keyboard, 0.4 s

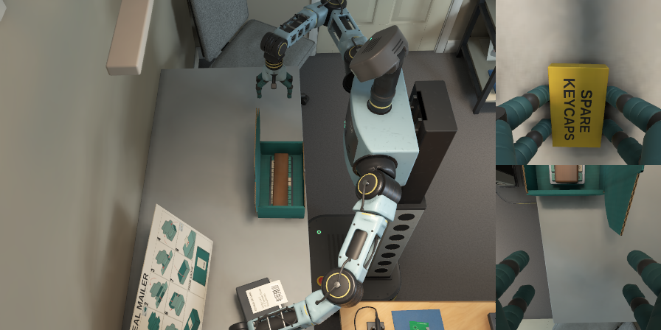R 32 1337 1195, 0 100 0, -100 0 4, 90, tips 19 -53 131, 19 53 131, -19 53 131, -19 -52 131. L -80 1593 348, 0 100 0, 17 0 -98, 46, tips 18 30 131, 19 -32 131, -19 -33 132, -19 30 131. Base. Camera 2409, -4 83 55, 100 5 0

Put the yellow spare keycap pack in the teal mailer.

L> r16 x16 thumb 0 -2 -2 index 0 7 -3 middle 0 7 -3 ring 0 -6 -3
